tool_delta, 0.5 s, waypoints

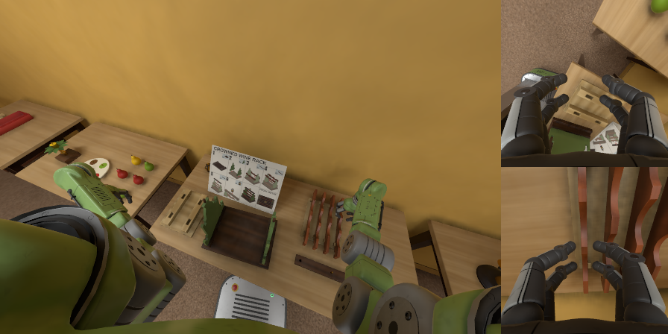R 482 828 336, 0 100 0, -92 0 39, 24, tips 18 -20 147, 18 20 146, -18 20 147, -18 -20 147. L -564 696 310, 0 100 0, -15 0 99, 51, tips 18 33 147, 18 -34 147, -18 -34 147, -18 34 147. Base. Camera 911, 0 79 62, 100 0 0

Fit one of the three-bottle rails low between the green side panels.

R499499532500500500496t500504500i500498500m500498500r500502500 L500500500500500500501t500500500i500499500m500499500r500501500 B500500500
